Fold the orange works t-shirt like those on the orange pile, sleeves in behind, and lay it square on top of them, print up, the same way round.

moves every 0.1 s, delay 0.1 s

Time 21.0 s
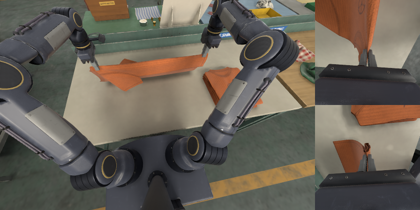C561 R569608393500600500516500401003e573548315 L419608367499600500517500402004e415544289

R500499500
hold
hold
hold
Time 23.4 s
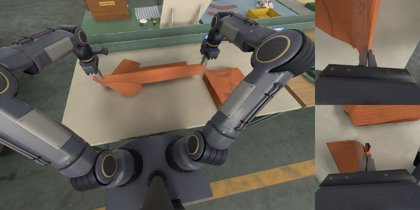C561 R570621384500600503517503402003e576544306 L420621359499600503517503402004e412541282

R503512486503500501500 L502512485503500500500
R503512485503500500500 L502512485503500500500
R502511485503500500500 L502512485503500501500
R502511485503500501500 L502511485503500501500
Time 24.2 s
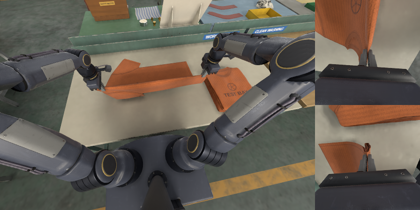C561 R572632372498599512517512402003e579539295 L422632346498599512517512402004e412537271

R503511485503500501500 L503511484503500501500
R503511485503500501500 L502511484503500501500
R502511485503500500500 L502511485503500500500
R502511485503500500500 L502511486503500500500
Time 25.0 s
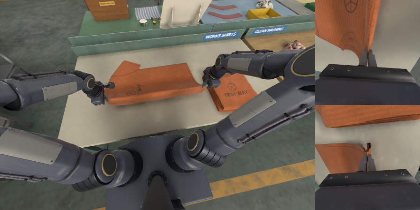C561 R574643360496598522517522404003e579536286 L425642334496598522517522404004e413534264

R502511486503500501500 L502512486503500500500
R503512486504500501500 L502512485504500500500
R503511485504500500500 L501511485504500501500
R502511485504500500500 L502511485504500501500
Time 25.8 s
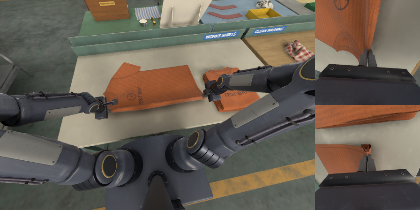C561 R576653348495595532517532407003e580535282 L426653322494595532516532407004e415533262

R503511485504500501500 L502511485504499501500
R503510485504501501500 L502510485503499501500
R502509485503500500500 L502509485503500501500
R502508486503500500500 L502509486503500500500
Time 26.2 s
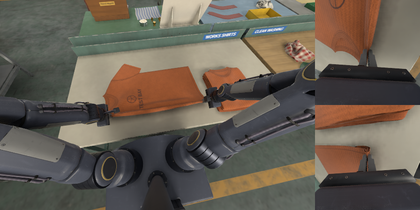C561 R577658342494593536516537408003e582536281 L427658316493593536516537408004e416533265

R502508487503500501500 L502508487503500500500
R502507489 L501506489
R502506490502500500500 L502505491502500501500
R501504492502500500500 L501504492502500501500
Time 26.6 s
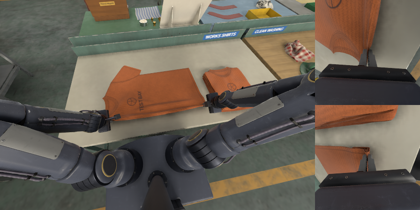C561 R578661338493592540516540410003e586537280 L428661312493592539516540410004e413535267

R501503492502500500500 L501504493502500500500
R501502494 L501503494502500500500
R500502496 L500501496
R500501497 L500500497
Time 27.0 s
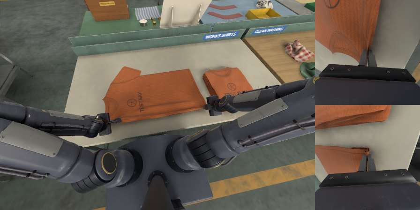C561 R579663335493591541516542410003e588538279 L429663309493591541516542411004e410537268

hold
L500500499
hold
R500499500501500500525 L500500499500500500524
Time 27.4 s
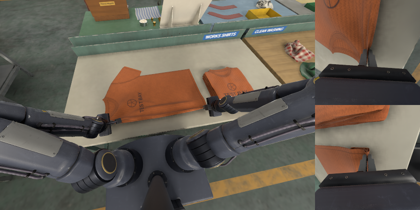C561 R579663335493591541516542410003e588539278 L429663309493591541516542410004e410537268

hold
R500500499
hold
hold
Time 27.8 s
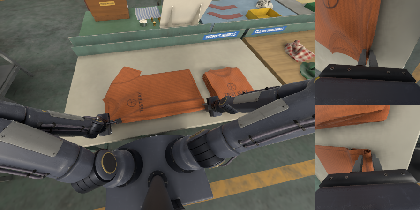C561 R579663335493591542516542411028e589539278 L429663309493591541516542410023e410537268

hold
R500499499 L499499499
R500496498 L499496499
R501492496499500500500 L500492497
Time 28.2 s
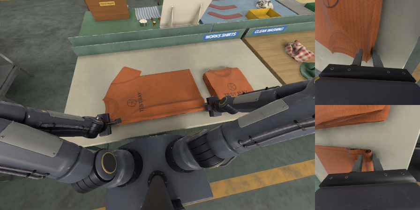C561 R579662335493591542516542411028e588538277 L429662309493591541515542410028e410536267

R501489494 L500489495499500500500
R501486494499500500500 L500487493498500500500
R501485494497500500500 L501485493498500500500
R501485495497500499500 L501485494497500499500
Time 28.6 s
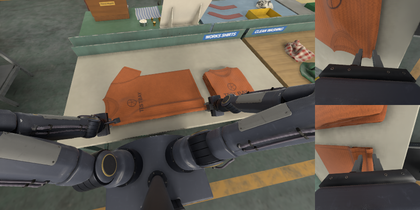C561 R579657333493592539516539410028e583535271 L429657307493592539515540410028e415532256

R500486496496500499500 L500487496496499499500
R500487497495500499500 L500488498496500499500
R500488498495500499500 L500489498495500499500
R499490499496500500500 L501490499495500499500
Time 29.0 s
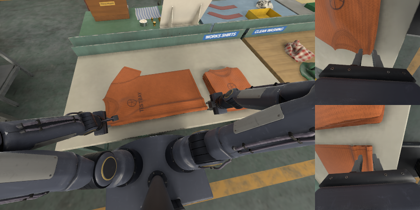C561 R579651331495594533516533407028e574531270 L429651306494594533517534407028e418531246

R499492500496500500500 L501492499495500499500
R500495500497500500500 L501495500497500499500
hold
hold
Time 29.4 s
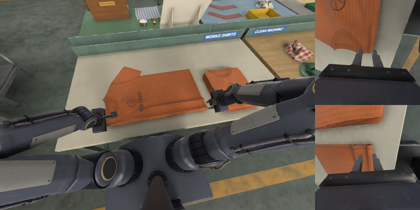C561 R579649332495596529517529406028e572530269 L429649306495596529517529406028e418531244

R499500503499500500500 L499499502499500500500
R498499507498500499505 L498499506498500500505
R498499512498500499500 L498499511498500500500
R497498515498500500510 L498499515497500499510
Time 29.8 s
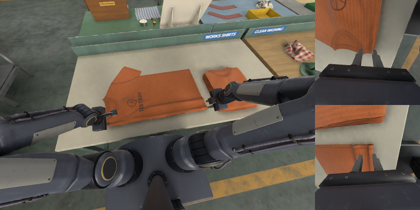C561 R579649335496596526517527405033e576532270 L429649309495596527517527405028e418531247

R496498518497500500500 L497499518496500499500
R496499522496500499506 L496498521496501499516
R496499526495500499500 L495498525496501499500
R495499529495501499506 L495499528495500500506
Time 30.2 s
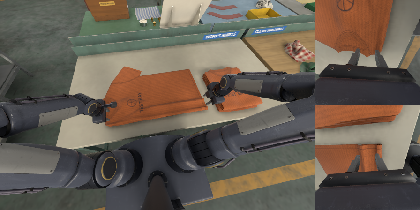C561 R577649344496598521517521404044e587538276 L427648318497598521516521404044e417532257

R493499531495501498500 L495499530495500500500
R493499530495500498506e521522530 L495499530495500499506
R494499529495500499500e517522530 L494500529495500499500
R494499530495500500500 L494500529495500499500
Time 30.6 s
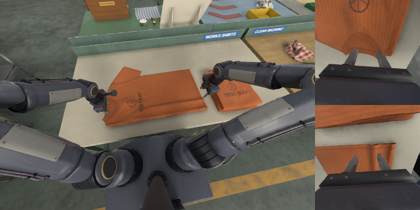C561 R574649358498599512517513402056e596547289 L425649332498599512517512402056e415535270

R493500531496500499500 L494500530496500499500
R493501532497500499500 L494501532497500499500
R492502534498500500500 L494502533498500500500
R492503535498500500500 L494503534498500500500
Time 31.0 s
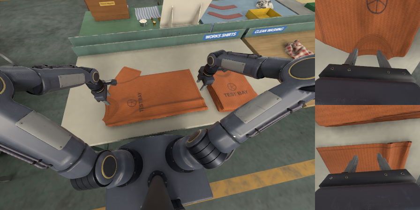C561 R571649372499600507517507402056e598556303 L423649345499600506517507402056e414540282

R492504535498500499500 L494505534498500500500
R492505534498500499500 L494506534498500500500
R493506531498500499500 L494507531498500499500
R494508529498500499500e491525528 L495508529498500499500
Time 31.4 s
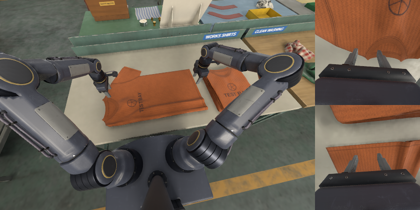C561 R568652388500600503517503401056e595566317 L420652360500600502516502401056e414548295

R495509525498500500500 L495509524498500500500
R495510521498500500500 L496511520498500500500
R497512514 L497513514
R498514510 L498515509
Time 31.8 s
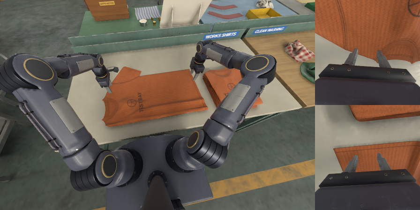C561 R567657397500600500517500401056e591575326 L419657369500600499517499401056e414556303

R498516506 L498516506
R498517504 L498516504
R499514503 L499514503
R500510501 L500511501
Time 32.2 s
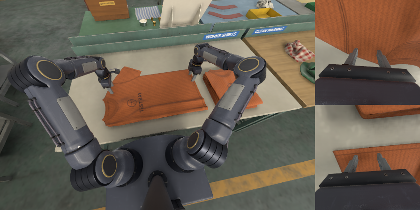C561 R566664399500600500517500401056e590580329 L418664372500600499517499401056e414561307

R500505500
hold
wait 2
L500501499
R500501499 L500502499
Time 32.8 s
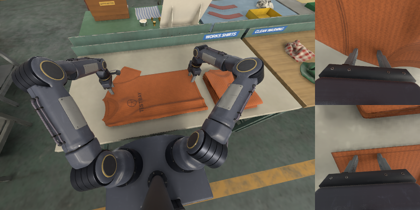C561 R566666400500600500517500401056e590580330 L418665372500600500517500401056e414562308

R500502499 L499503499
R500503499 L499503499
R499503499 L500503499
R499504499
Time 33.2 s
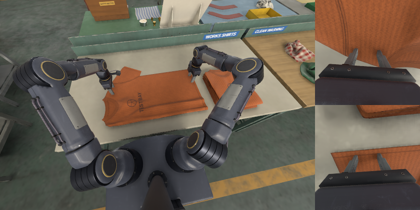C561 R566667400500600500517500401056e590581330 L418666372500600500517500401056e414562309

hold
R500503499
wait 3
R500503499500500500493 L500503499500500500494
hold
R500502498 L500502498
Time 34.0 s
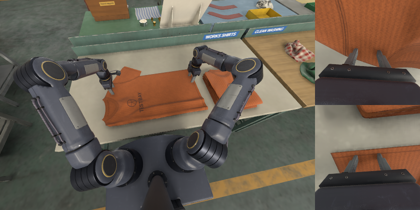C561 R566667400500600500517500401056e590581330 L418666373500600500517500401056e414562309

hold
hold
hold
R500503498500500500497 L500502498499500500497
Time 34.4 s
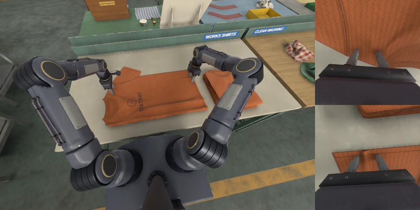C561 R566667400500600500517500401049e590581330 L418666373500600500517500401050e414562309

R500503497 L500503497
R500502497499500500496 L500503497500500500495
R500502496 L500502496
R500503496500500500495 L500502495500500500496
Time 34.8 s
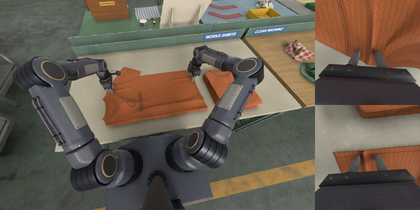C561 R566667400500600500517500401043e590581330 L418666372500600500517500401043e414562308

R500503495 L500503495
R501502495500500500496 L500503495499500500496
L500502495
R500503496499500500496 L500502496500500500496
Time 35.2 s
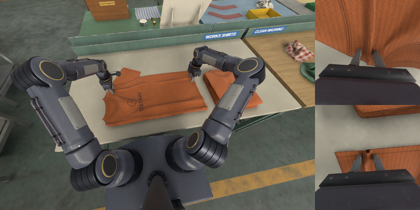C561 R566667398500600500517500401034e591580329 L419666371500600500516500401035e414561308

L501503495
R501502496500500500496 L501503495499500500496
R501502495
R501503496500500500496 L500502496500499500495
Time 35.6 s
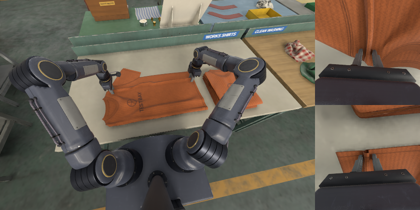C561 R566667398500600500517500401027e591579328 L419666370500600500516500401027e414561307

R501503495 L500502495
R501502495499500499495 L500502496500500500497
L501503495
R500503496500500500496 L501503496499500499495
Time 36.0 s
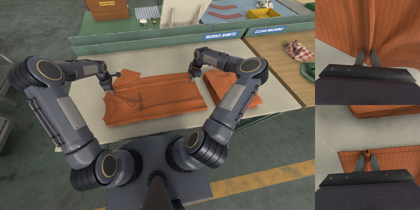C561 R567667397501600500517500402018e591579328 L419666369500600500517500401019e414560307

R501503495 L501502495
R501503495499500500495 L500503496499500500496
R501503495 L500503495
R501502496499500500497 L501502495500500500497
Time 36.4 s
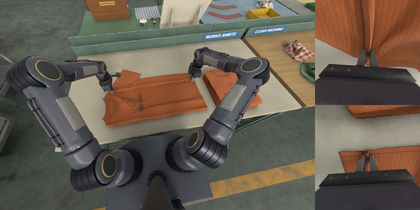C561 R567667396500600500517500402011e592578327 L419666368500600500517500401011e414560306

R501502495 L501503495
R501503496500500500497 L500503496499500500497
R501503496 L500502495
R501502496
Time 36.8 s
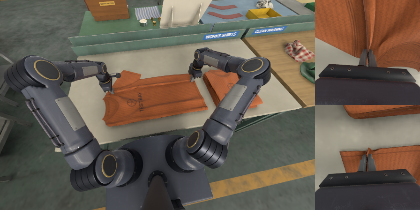C561 R567667395500600500517500402004e592578327 L419666367500600500517500401004e414559306

hold
R500503497
R500503498499500499490
hold
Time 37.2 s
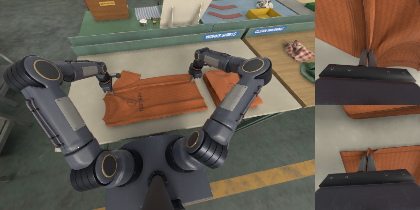C561 R567667394500600500517500402003e592577327 L419666367500600500517500401004e414559306

R500503498500500500500 L500503498
hold
hold
R500502498
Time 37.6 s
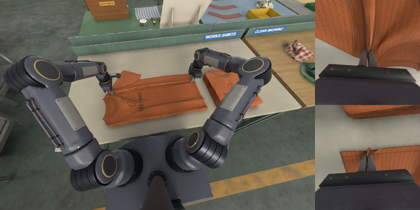C561 R567666394500600500517500402003e592577326 L419666367500600499517500401004e414559306

L500502498
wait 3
R500500498 L500500497
R501498497 L500497497
R501494497 L500494497
R501490497 L500490497501500499500
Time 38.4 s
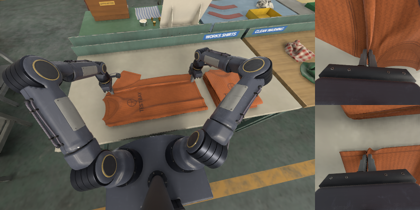C561 R567666394500600500517500402003e592576326 L419665366500600499517499401004e414558305

R501488497 L500488497
R502486497 L499487496
R502485496499501500500 L500485495
R501484494 L500484494
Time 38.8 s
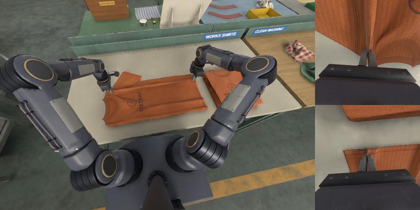C561 R568660393500600499517499401003e593573324 L419660365501600500517500401004e413555301

R501482492500500500500 L501483493
R501481490 L501482490
R502480488 L502481488
R503480486 L502480486
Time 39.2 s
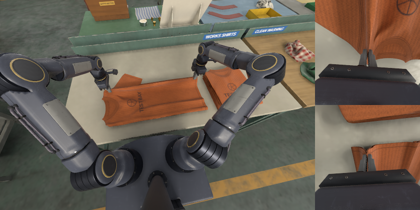C561 R569652389500600499517499401003e593567319 L420652361501600500517500401004e414550296

R502481484 L502481484
R502481483 L502481483
R503482483 L502482483
R503482483 L503482483
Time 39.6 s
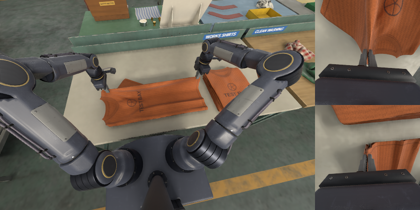C561 R570644382500600499517499401003e594560312 L421644354501600500517500401004e414544288

R503482483 L503482483
R503482484e503489484 L503483484
R503482484 L502483484
R503482484 L502482484
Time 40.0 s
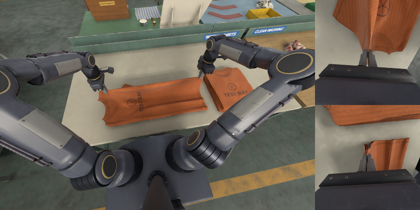C561 R571637375500600499517499401003e595554304 L422636347501600500517500401004e414539279

R502482483 L502483483
R502483483 L502484483
R503484482 L502483483
R503483482 L503483482
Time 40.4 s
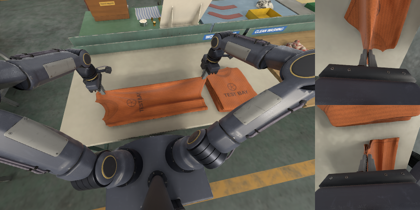C561 R572629368500600499517499401003e593548296 L423629341501600500517500401004e415535271

R503483482 L503483482
R503483482 L503484482
R503484482 L503485482
R503485481 L503485481
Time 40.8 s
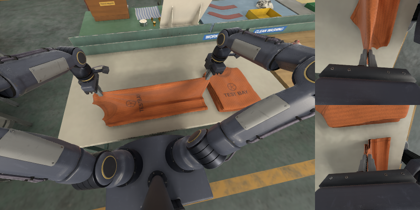C561 R573622361500600499517499401003e590542287 L425622333501600500517500401004e416533261

R503485481 L502485481
R503485481 L502486481
R503486481 L503486481
R503487482 L503487482
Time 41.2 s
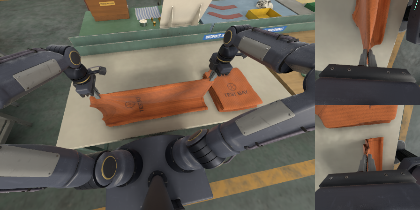C561 R575616353500600499517499401003e584536278 L426616325501600500517500401004e417531252

R503488483 L503488483
R503490485 L502490485
R503491486 L502491486
R502492487 L502493488
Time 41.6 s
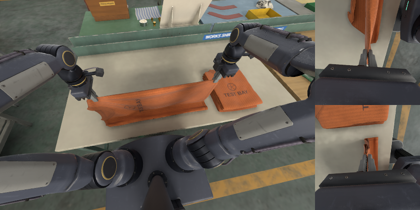C561 R576612347500600499517499401003e577532271 L427612319501600500517500401004e418531244

R501493489 L502493489
R501494491 L501494490
R502496492 L501496492
R502497494 L501497494
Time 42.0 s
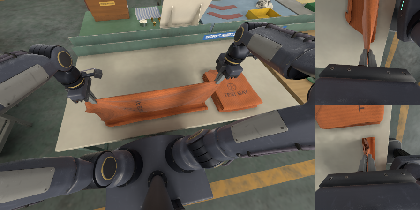C561 R577610343500600499517499401003e572530268 L428609315501600500517500401004e418531240

hold
R500498498
hold
L499499499
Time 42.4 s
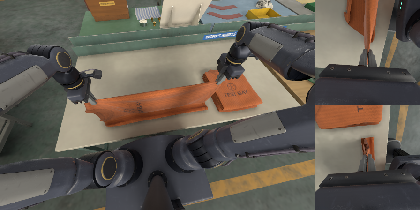C561 R577609342500600499517499401003e571530267 L428609314501600500517500401004e418531239

hold
hold
hold
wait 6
R500501501 L500500500
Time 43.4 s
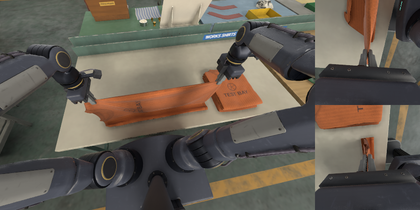C561 R577609342500600499517499401003e571530267 L428609314501600500517500401004e418531239

R499502502 L499501502
R499502504 L499503504
R499503505 L498503505499499500500
R499504507499500500500 L498504507
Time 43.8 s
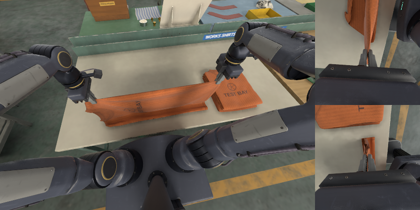C561 R576610344500600499517499401003e573531269 L428610316501600499517499401004e418531242

R498505508 L498505508
R499506509 L498506508499500501500
R498506509499500499500 L498507509
R498508510 L498508511499500500500
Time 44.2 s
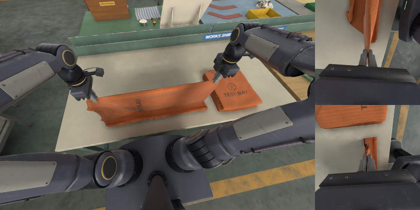C561 R576613348500600497517497401003e580534274 L427613320500600498518498402004e417531248

R498509512499500500500e519513517 L498509511498500500500
R498510512499500500500 L497510512498500500500
R498511511498500499500 L497510512499500500500
R497511512498500499500 L498511511499500499500
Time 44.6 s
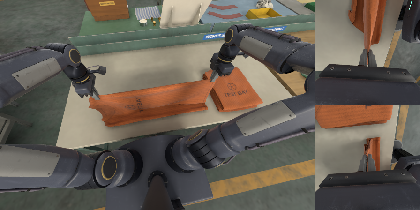C561 R575618353501600495517495402003e587539282 L426617326500600495517495402004e416532256

R498511512498500500500 L498511512498500499500
R498512511498500500500 L497512512498500500500
R498512511498500499500 L497512511498500500500
R498511511 L497512510498500500500
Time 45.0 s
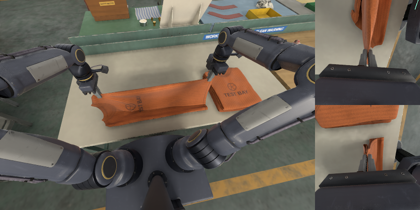C561 R574623359501600491517491402003e592545291 L425623331501600491517491402004e416533265

R498511511498500500500 L497512511498500500500
R498512511498500500500 L498512511498500500500
R498513511498499499500 L498512511498500500500
R497512511498500499500 L498512511
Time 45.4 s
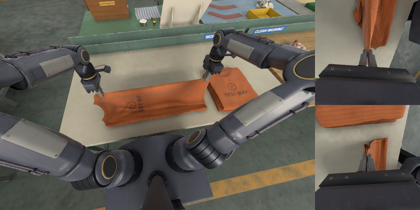C561 R573629364502599488517488402003e594550299 L424628337501599488517488402004e415536273

R498512511 L497512511499500499500
R498512511498500500500 L497513511498500499500
R498512511 L497513511498500500500
R498512511498500499500 L498512511498500500500
